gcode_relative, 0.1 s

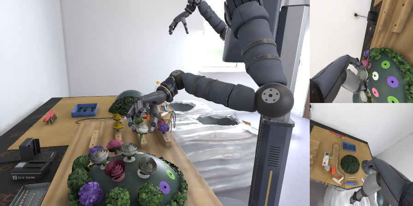R 456 -393 603, 0 0 -100, 100 0 0, 96, tips 15 -12 123, 21 106 124, 4 106 125, -13 107 122, -28 104 102. L 339 439 229, -14 64 -75, -94 -33 -11, 37, tips 15 -20 124, 24 -73 125, 6 -73 125, -10 -43 56, -22 -42 51. Base. Camera 71 1004 471, 36 -90 -24, -93 -37 1

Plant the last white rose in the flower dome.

T2 G91 G1 X-0.3 Y2.8 Z-2.9 A0.0 B0.0 C0.0 S22.7
